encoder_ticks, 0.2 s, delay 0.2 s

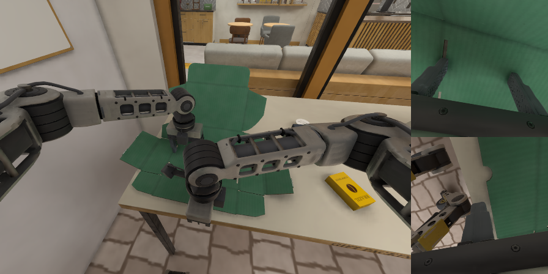R joints 78 10 -95 116 74 -90 23, 285 23 33, 4 -1 -100, 99 -12 4, 0. L joints 84 24 -99 79 87 -78 50, 500 107 15, 0 0 -100, -10 -100 0, 90. Torso joints 345. Base. Head 5 43. Camera 120 7 444, 73 6 -68, 9 -100 0
2931,2167,962,3364,2885,1029,2310,0,3000,2327,923,2949,3033,1163,2617,90,345,0,0,2048,2105,2536

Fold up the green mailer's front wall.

2908,2172,941,3338,2854,1056,2293,0,2985,2322,916,2937,3025,1178,2612,90,344,0,0,2048,2104,2536
